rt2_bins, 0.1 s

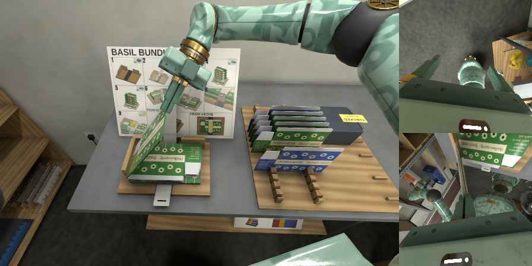R 473 -30 240, -46 61 -65, -23 -79 -57, 2. L 310 586 101, -6 -5 -100, 67 -74 0, 110. Base. Head -15 50. Camera 135 -20 536, 62 -17 -77, -26 -97 0

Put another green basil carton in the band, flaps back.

0 129 129 124 128 128 128 255 128 128 128 128 128 128 0 128 128 128 128 128
